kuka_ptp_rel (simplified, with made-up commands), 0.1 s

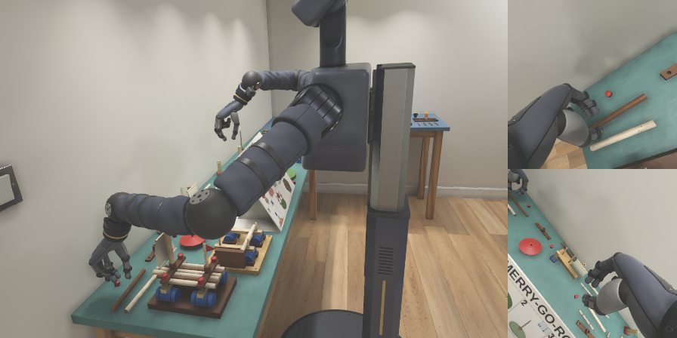R joints 92 59 -83 132 68 -71 51, 451 -150 313, 0 0 -100, 90 43 0, 18, tips 14 30 125, 24 63 125, 7 63 125, -10 40 66, -21 39 60. L joints 44 57 -56 83 55 -61 34, 563 397 67, -23 -3 -97, -96 -15 23, 22, tips 16 -28 125, 24 -64 125, 6 -65 125, -10 -40 66, -22 -39 60. Torso joints 726. Base. Camera -66 1000 620, 33 -88 -33, -94 -32 -7

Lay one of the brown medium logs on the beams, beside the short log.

R: GRIP(18.2)
L: PTP_REL {A1 -0.67, A2 -0.69, A3 -0.20, A4 -1.15, A5 -0.49, A6 1.15, A7 -0.15}
L: GRIP(21.1)
